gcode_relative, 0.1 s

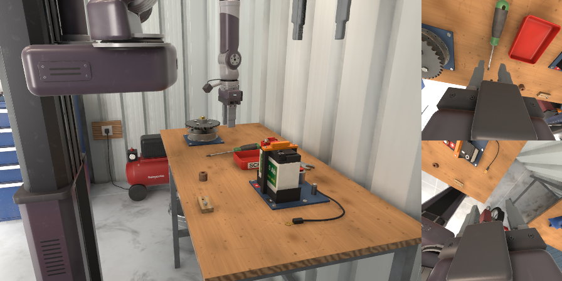R 376 -249 414, 0 0 -100, 69 -72 0, 60. L 376 264 125, 0 0 -100, 8 -100 0, 34. Base. Camera 63 -733 395, 23 92 -31, 97 -24 -1

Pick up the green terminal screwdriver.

T2 G91 G1 X-0.4 Y-0.3 Z-9.8 A-0.2 B-0.5 C0.0 S30.5
